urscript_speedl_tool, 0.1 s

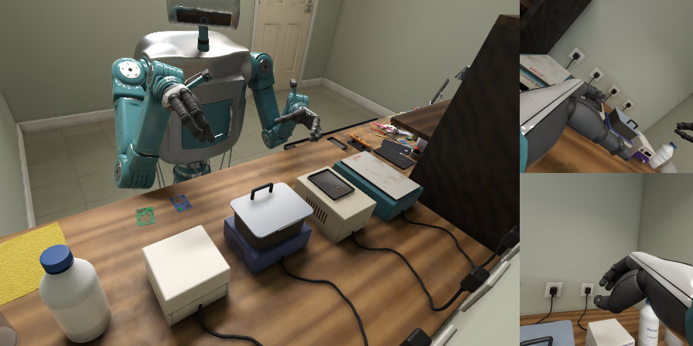R -66 281 470, 64 52 -56, -14 -65 -75, 20, tips 15 29 124, 21 63 125, 4 65 125. L 147 383 724, -60 -1 -80, -80 4 59, 96, tips 15 12 123, 21 -106 124, 4 -106 125. Camera 1433, 7 61 79, 99 -12 0

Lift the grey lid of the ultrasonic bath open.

speedl(in_tool([0.085, -0.063, 0.090, 0.50, -0.17, -0.52]), a=5) # right
rq_move(205) # right
set_thumb([0.000, 0.000, 0.000]) # right
set_index([0.000, 0.000, 0.000]) # right
set_middle([0.000, 0.000, 0.000]) # right
speedl(in_tool([0.000, 0.000, 0.000, 0.00, 0.00, 0.00]), a=5) # left
rq_move(0) # left
set_thumb([0.000, 0.000, 0.000]) # left
set_index([0.000, 0.000, 0.000]) # left
set_middle([0.000, 0.000, 0.000]) # left
